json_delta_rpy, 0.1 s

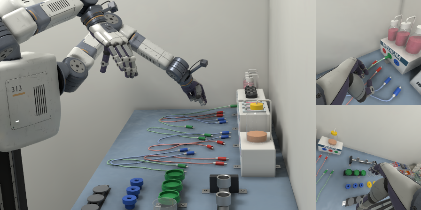R 445 77 345, 0 0 -100, 100 0 0, 96, tips 15 -12 123, 21 106 124, 4 106 125, -13 107 122, -28 104 102. L 265 764 63, 37 18 -91, 47 -88 2, 6, tips 18 -32 107, 18 -62 108, 7 -43 74, -10 -40 66, -21 -39 59. Base. Camera 1456 -972 614, -62 74 -25, 78 63 -5

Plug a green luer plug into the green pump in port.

{"left": {"position": {"x": -5.2, "y": -21.1, "z": -0.4}, "rotation": {"roll": 0.2, "pitch": -0.2, "yaw": -2.1}, "grip": 0.07}}
